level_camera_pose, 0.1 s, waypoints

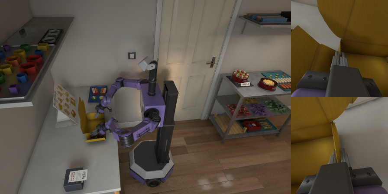R -428 1202 1267, -55 83 -12, -21 0 98, 13. L -404 1185 1028, -84 53 -14, -16 -1 99, 6. Base. Camera 2019, 2 60 80, 100 -4 0
R393801567445583488479500598013 L399796507416553486484499599006 B500500500

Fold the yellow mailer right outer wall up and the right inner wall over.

R392802567446583489480500598000 L399798507416553485483500599000
